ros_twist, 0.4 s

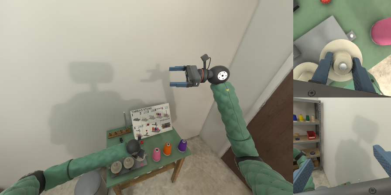R 619 -150 712, 18 98 -7, 94 -15 31, 110. L 558 32 102, 27 -16 -95, -51 -86 0, 36. Camera 152 -5 886, 84 -3 -54, -4 -100 0

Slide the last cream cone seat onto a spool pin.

right_twist: {linear: {x: 0.000, y: 0.000, z: 0.000}, angular: {x: 0.00, y: 0.00, z: 0.00}}
right_gripper: {position: 0.110}
left_twist: {linear: {x: -0.002, y: 0.001, z: -0.100}, angular: {x: 0.00, y: -0.02, z: 0.00}}
left_gripper: {position: 0.000}
